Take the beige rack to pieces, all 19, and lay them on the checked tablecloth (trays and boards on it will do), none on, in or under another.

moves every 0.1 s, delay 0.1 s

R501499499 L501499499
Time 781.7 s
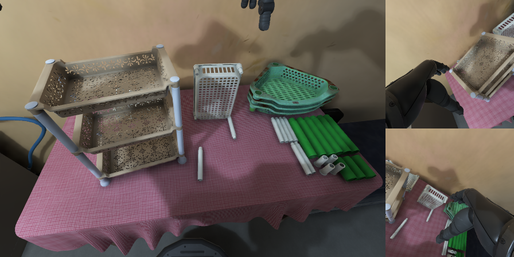C549 R531520338500600500498500600096t515488623i521606624m504606625r487607622l472604602e599506288 L426515311500600500502500400096t515512623i521394624m504394625r487393622l472396602e384498228 E499544

B497503501
B491512505
B482524510
B473535514
B467542517
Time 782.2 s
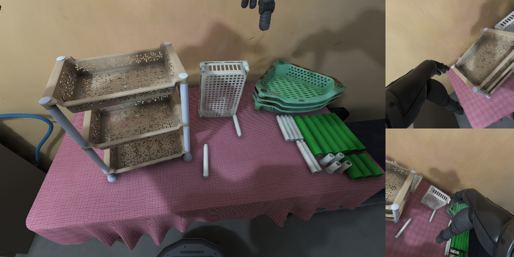C549 R530520337499600500498500600096t515488623i521606624m504606625r487607622l472604602e599506287 L426515310499600499502499400096t515512623i521394624m504394625r487393622l472396602e384498228 E499544

B464547519
B463548519
B466543517
B470537515
B478528512
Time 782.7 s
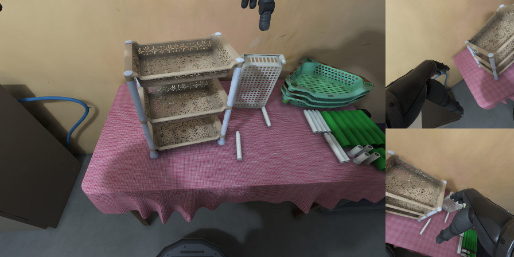C549 R531520338501600500498500600096t515488623i521606624m504606625r487607622l472604602e602506290 L426515311500600500502500400096t515512623i521394624m504394625r487393622l472396602e388498231 E499544

B488516507
hold
hold
hold
hold
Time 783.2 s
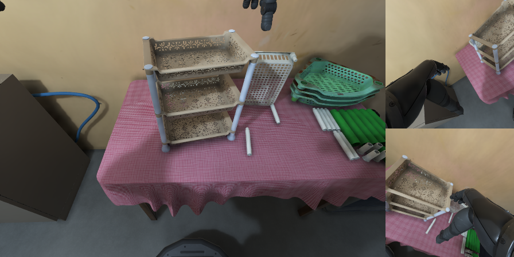C549 R532520338500600500498500600096t515488623i521606624m504606625r487607622l472604602e599506288 L427515311500600500502500400096t515512623i521394624m504394625r487393622l472396602e385497228 E499544

hold
R497498497
hold
hold
hold
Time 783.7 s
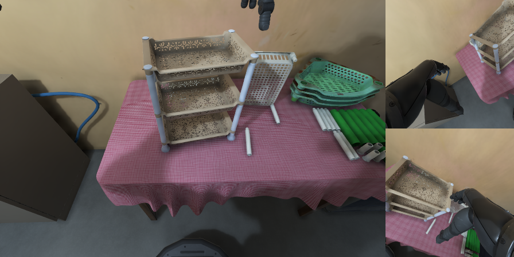C549 R531520338500600500498500600096t515488623i521606624m504606625r487607622l472604602e599506288 L426515311500600500502500400096t515512623i521394624m504394625r487393622l472396602e385498228 E499544

hold
hold
R500504500e499509505 L500504500e501502499
R501513501e498522512 L501513501e503509499
R501523502499500500500e498532515 L501521502499500500500e502518500
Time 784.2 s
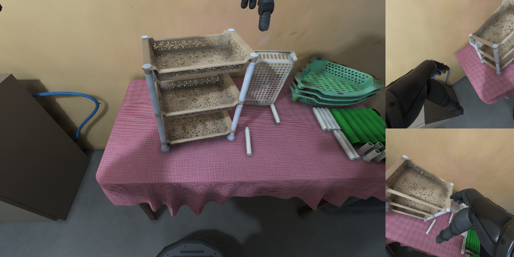C549 R531520337500600500498500600096t515488623i521606624m504606625r487607622l472604602e598506289 L426515311500600500502500400096t515512623i521394624m504394625r487393622l472396602e385497228 E499544

R501526502e499534515 L501525503e501523501
R501524501e499532514 L501524501e500524500
R501520498e499529513 L501520498e500523500
R501511496e497523511 L501511496e502521499
R501501495501500500500e497512506 L501502495501500500500e503511498
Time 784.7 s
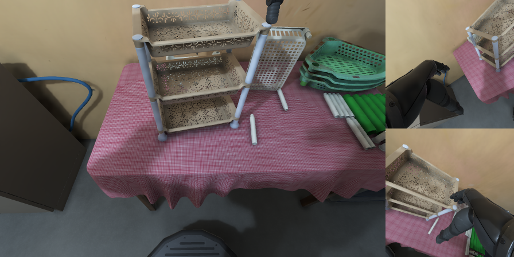C552 R531519330500600499498501600096t515488623i521606624m504606625r487607622l472604602e598509289 L426514304500600499502499400096t515512623i521394624m504394625r487393622l472396602e385495220 E499544

hold
hold
hold
hold
E500497
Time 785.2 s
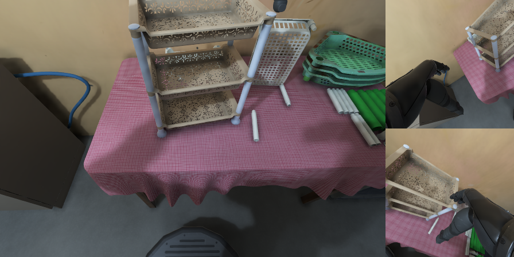C553 R531517328500600500498500600096t515488623i521606624m504606625r487607622l472604602e597510289 L426511302500600500502500400096t515512623i521394624m504394625r487393622l472396602e386495218 E499544

E501482
E502461
E502448
E502454
hold
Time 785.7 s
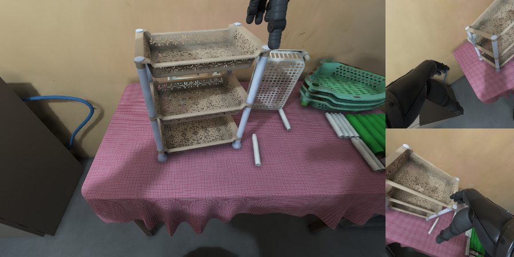C544 R532520326500600500499500600096t515488623i521606624m504606625r487607622l472604602e598513286 L427515300500600500502500400096t515512623i521394624m504394625r487393622l472396602e386498216 E500535

hold
hold
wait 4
Lm500502500
Li498500500m500519499r500511501l500502501
Li496500500m500544485r500542494l502524507
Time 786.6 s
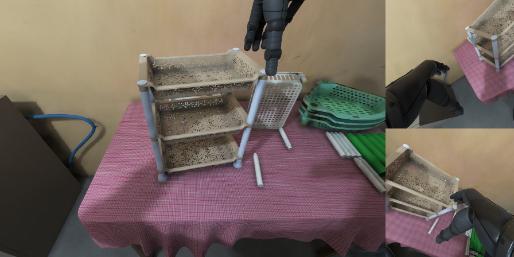C540 R532521325500600500499500600096t515488623i521606624m504606625r487607622l472604602e598514284 L427516299500600500501500400096t515512623i521394624m504396625r487394622l472396602e386500216 E500531

Li495500500m502554462r502563467l506554496
Lm502540457r503549448l507560468
Li498500500m502516470r502522458l505537455
Lr501503481l501510466
Lm500501494l500500486
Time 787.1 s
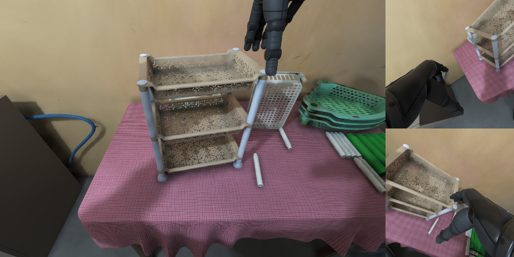C540 R532521325500600500499500600096t515488623i521606624m504606625r487607622l472604602e598514284 L427516299500600500501500400072t515512623i516395624m506456580r490461572l479462570e386500216 E500531

Lm500500496r500500498l500498495
Rm500498500 Lm500500497r500499496l501499497
Ri498500500m500481499r500489501l500498501
Ri496500500m500456485r500458494l502476507 Lr500500498l500500499
Ri495500500m502446462r502437467l506446496 Lr500500499
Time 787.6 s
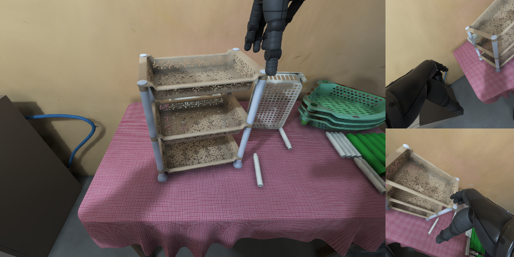C540 R532521325500600500499500600096t515488623i520606624m504593625r487599622l472602604e598514284 L427516299500600500501500400072t515512623i515394624m506456575r490460567l479461560e386500216 E500531

Rm502460457r503451448l507440468
Ri498500500m502484470l505463455
Rl501490466
Rm500499494l500500486
Rm500500496r500500495l500501494
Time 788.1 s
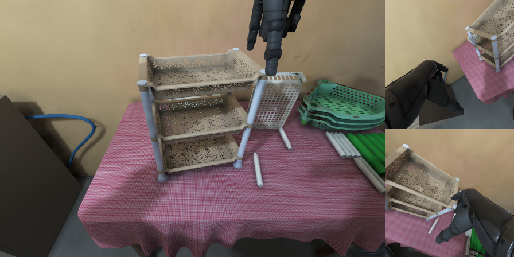C540 R532521325500600500499500600072t515488623i515605624m506544578r490540571l478538564e598514284 L427516299500600500501500400072t515512623i515394624m506456575r490460566l479461560e386500216 E500531

Rm500500497e502495496
Re505486488
Re506481483
Re506480481
Re505479480
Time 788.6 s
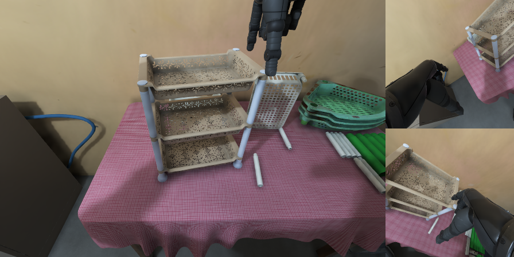C540 R532521325500600500499500600072t515488623i515606624m506544575r490540566l479539560e600510280 L427516299500600500501500400072t515512623i515394624m506456575r490460566l479461560e386500216 E500531

Re503479480
Re502481480
R498499499500499502500t500503501i500497501e500484483 Lt500497501i500503501
R489498501500498507500t500509502i500492502e501497496 L502499499501502496500t500491502i500508502
R478496502500496513500t500511501i500489501 L503501499502504490500t500489501i500511501
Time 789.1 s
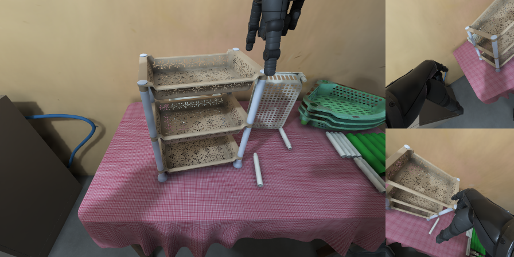C540 R531521325498600500498500600069t515489624i515604624m506544575r490540566l479539560e601499270 L427516299501600500501500400069t515511624i515396624m506456575r490460566l479461560e386500216 E500531

R464492501499493521500t500512500i500488499 L504504497503508482500t500488500i500512499
R453485499499491528500t500509497i500489493 L505506495504511476500t500491497i500511493
R448477496498491533500t500509492i500488486 L505506493505511474500t500491492i500512486
R447469493496491537500t500512484i500488484 L505506491505511473500t500488484i500512484
R452461491495491538500t500510485i501490489e498514513 L506505490504512473500t500490485i501510489
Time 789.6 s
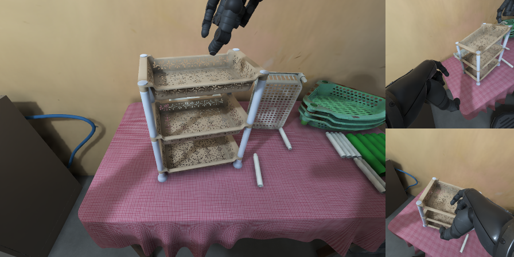C540 R507513324454588493484499599039t516508619i515581615m506544575r490540566l479539560e600505276 L431519297538592504486510401039t516492619i516419615m506456575r490460566l479461560e374518217 E500531

R459454491495492538500t501510490i502490496 L506504491504512473500t501490490i502510496
R466447491494493539500t500506497i500500499 L506502492504512473500t500494497i500500499
R474444493494493539500t501507498i501494498m500500498r500501498l500500499 L507502492504513472500t501493498i501506498m500500498r500500498l500500499
R484438496496494540500t500501499i500497500m500499500r500501500l501500500 L508501493504513471500t500499499i500503500m500500499r500500499l501500500
R492434498498495540500t500502500e496513510 L509499495504513470500t500498500
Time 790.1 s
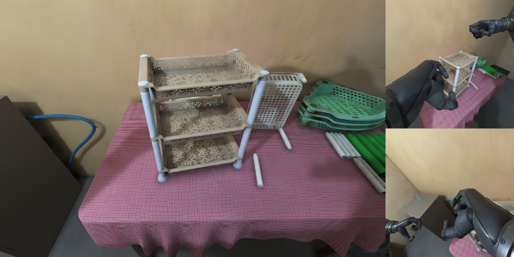C540 R486486319411538476472494596020t516522606i517571606m506544574r490540565l478539559e598513283 L436520293579561497474529408021t516478606i517429606m506456573r490460565l478461559e367553224 E500531

R502432499501495540500t500501500m500500501r500500501e496510508 L511497497504514470500t500499500m500500501r500500501
R512432500504496540500t501503500 L512495498504514470500t501498500
R524432501506498540500t501506499i501493498m500500498r500500499l500500499 L514492502504514469500t501495498i501506498m500500499r500500499l500500499e525557532
R533435501507499539500t501512496i502488495m500500497r500500497l500500497 L517489507503513470500t501489496i502512495m500500497r500500497l500500497e537559548
R542440499508499539500t500499500i500502500m500500501r499500500l499500500e506482486 L522485514502512474500t500500501i500498501m500500501r500500501l500501500e544549557
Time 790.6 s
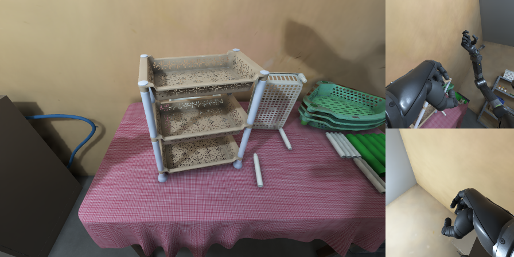C540 R490448319409472469478471593013t517526606i518565606m506543573r490540566l479539559e596517288 L442516292597511477475551418014t517474605i518434606m506456573r490460565l479461559e375582235 E500531

R550446498509499539500m500500502r500500501l500500501e504484489 L526482519501510479500m500500502r500500501l500500501e540529552
R559453501507500540500 L528482524499506489500
R563461502505499540500 L528484528497501500500
R565473510500495539500 L524489528496495511500
R566483518495491537500 L520494526495491518500
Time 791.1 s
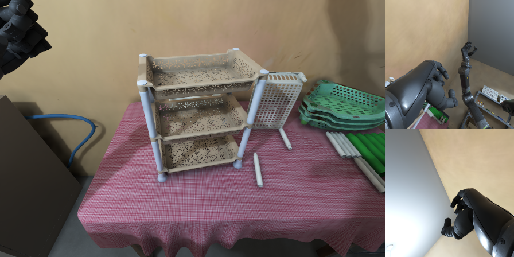C540 R520421320448423462504454589017t517524606i517570607m506543574r490540566l479539560e596514285 L455507304593491466476555420017t517475607i517430608m506456574r490460566l479461559e389592259 E500531

R564493525491487536500 L516499521494489521500
R560500530489483534500 L513503517494488522500
R554508534488481533500 L511505514495488523500
R550514536488480532500 L509506512495488523500
R545521536488480532500 L509508511495487523500
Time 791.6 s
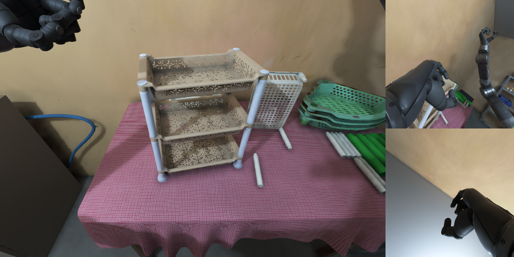C540 R553420337513404475501475597017t517524606i517570607m506543574r490540566l479539560e591523292 L464509315595525482473537411017t517476607i517430608m506456574r490460566l479461559e381569263 E500531

R542526536489480532500 L510510510495487524500
R538531535490481533500 L511511509494487526500
R535535534490482534500 L512513510494486528500
R529540532491483535500 L513515509494485530500
R524543530491484535500 L514516508494485530500
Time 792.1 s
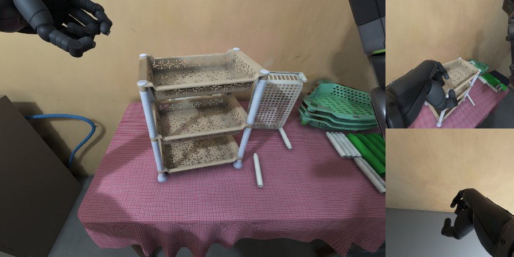C541 R576437358569428507477488597017t517524606i517570607m506543574r490540566l479539560e584531297 L468517322576565497483516403017t517476607i517430608m506456574r490460566l479461559e383551268 E500531

R519547527492486535500 L514517507495484530500e525461521
R514549524492488536500 L514518507495485531500e530458520
R508551521492489537500e487505504 L515518506495485531500e535459519
R503551517492491537500e489503503 L515517505495485530500e537459516
R498552513492493538500 L514515503496487527500e536458509
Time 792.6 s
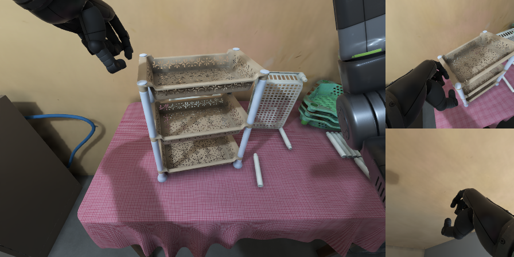C540 R583466373593487534464482592017t517524606i517570607m506543574r490540566l479539560e576536300 L474529327530595503507501400017t517476607i517430608m506456574r490460566l479461559e397530279 E500531

R493552510491494538500 L511512503496489523500e533462504
R487549505491496537500 L507506502497493515500e523472500
R482548501491498537500 L503503500499496508500e513484499
R477546497490500538500 L500501499500498503500
R474543493489502538500
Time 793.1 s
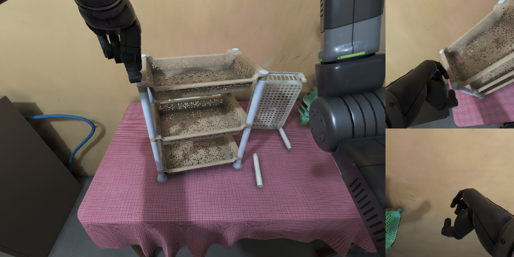C540 R577497377575555537472475593017t517524606i517570607m506543574r490540566l479539560e567540302 L476534328500600500521500402017t517476607i517430608m506456574r490460566l479461559e410513281 E500531

R472539490488503536500
R470535487487504535500 L501499499
R470527485487505532500
R472521484487506529500e490498499
R478513486489505522500e490497499
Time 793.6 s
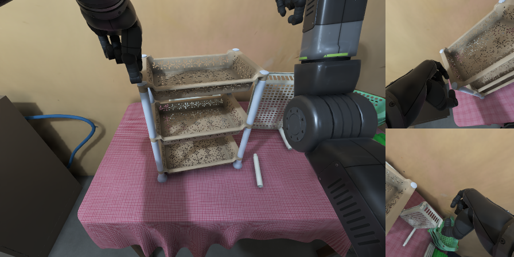C540 R559518370527595516492486599017t517524606i517570607m506543574r490540566l479539560e557541302 L476534328500600500521500402017t517476607i517430608m506456574r490460566l479461559e411513281 E500531

R486508490492503515500e484499498
R492503495496502507500e486499498
hold
R501499498500500500500
hold
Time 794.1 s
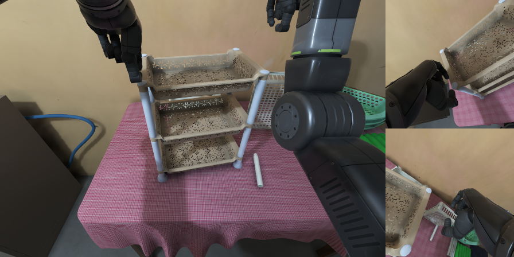C541 R553521367510599505499495600017t517524606i517570607m506543574r490540566l479539560e552540302 L476533328500600500521500402017t517476607i517430608m506456574r490460566l479461559e411513281 E500531

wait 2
R500499499
R500498498 L500498498
Re495499499
L501498498
hold
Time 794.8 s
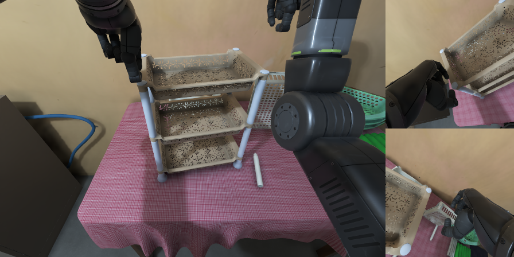C540 R553521366510599505498495600017t517524606i517570607m506543574r490540566l479539560e551540302 L476533328500600500521500402017t517476607i517430608m506456574r490460566l479461559e411513281 E500531

hold
R501500500
R496502504500500501500e501501500
R489507511499501503500e504498501
R480514520498501504500e505496501
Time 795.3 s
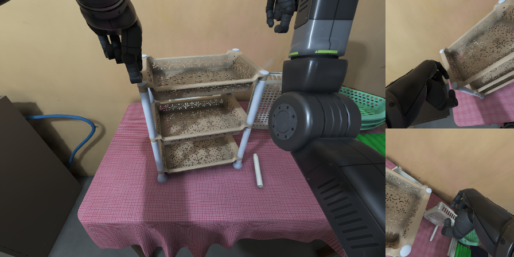C540 R552522367509599505498495600017t517524606i517570607m506543574r490540566l479539560e551540302 L476533328500600500521500402017t517476607i517430608m506456574r490460566l479461559e411513281 E500531

R472519528497501506500e504492499
R471521529497501506500e501488498
R474518526498501505500e499485497
R481512518500501503500e498489497
R489507510e498493499
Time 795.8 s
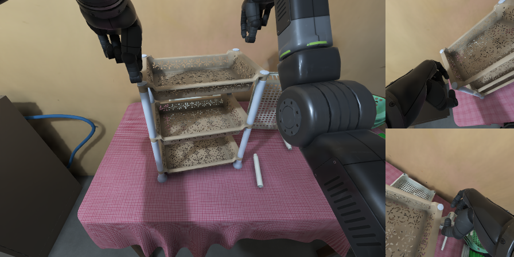C541 R539531381501600499500501600017t517524606i517570607m506543574r490540566l479539560e552535301 L476533328500600500521500402017t517476607i517430608m506456574r490460566l479461559e411513281 E500531

R495502504
R499500500
hold
hold
R501502499 L500502499e499498498
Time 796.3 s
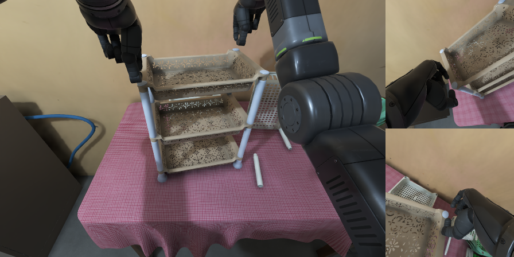C540 R536534384500600500501500600017t517524606i517570607m506543574r490540566l479539560e552533301 L476533328500600500521500402017t517476607i517430608m506456574r490460566l479461559e411513281 E500531

R501504498 L500505499e497498497
R501508498e506509502 L500508499e497499496
R501509498e507510503 L501510499e497500498
R501509499e506509502 L501508499e498501499
R500505499e504505501 L500504499
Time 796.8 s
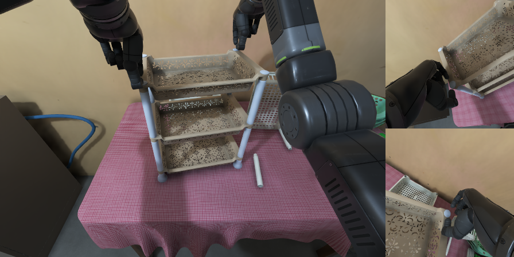C540 R536537384500600500501500600017t517524606i517570607m506543574r490540566l479539560e553538302 L476537328500600500521500402017t517476607i517430608m506456574r490460566l479461559e410512280 E500531

hold
hold
hold
Rt500505501i500496501 L501500499t500495500i500505500
hold
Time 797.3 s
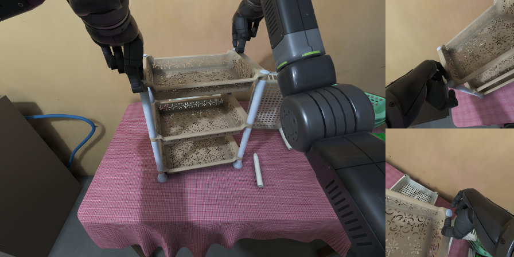C541 R536538384500600500501500600017t517524606i517570607m506543574r490540566l479539560e555539302 L476538328500600500521500402017t517475607i517430608m506456574r490460566l479461559e409512280 E500531

Rt500504500i500495500 Li500505500
Ri501495500 Li500505500
Rt501501500i501495500 Lt500499500i500505500
Rt500502500i500495500 Lt500498500i500505500
Rt500503500i500495500 Lt500497500i500505500
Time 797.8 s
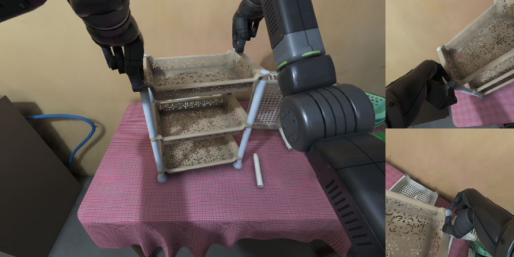C541 R536538384500600500501500600008t518529607i518562608m506543574r490540566l479539560e555539302 L476538328500600500521500402008t517470607i518439608m506456574r490460566l479461559e409512280 E500531

Ri500499500 Lt500500499i500501499
Rt500500499i500498499m500500499r500500499l500500499 Lm500500498r500500499l500500499
Rm500500498r500500498l500500498 Lm500500497r500499498l500500498
R501498498m500500497 L501497499t501498500i500502500
R500495498r500500498l500501498 L501494499t501498500m500500498r500500498l500500498
